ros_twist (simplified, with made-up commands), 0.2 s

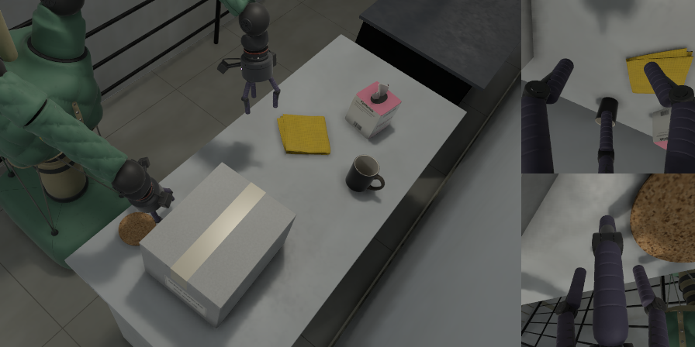R 601 -8 26, 4 31 -95, -12 -94 -31, 67. L 633 346 208, 29 -7 -96, -80 53 -28, 79. Camera 1076 -389 1124, -26 50 -83, 77 63 14

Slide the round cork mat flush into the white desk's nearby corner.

right_twist: {linear: {x: 0.000, y: 0.000, z: -0.023}, angular: {x: 0.00, y: 0.00, z: 0.00}}
right_gripper: {position: 0.067}
left_twist: {linear: {x: 0.000, y: 0.000, z: 0.000}, angular: {x: 0.00, y: 0.00, z: 0.00}}
left_gripper: {position: 0.079}
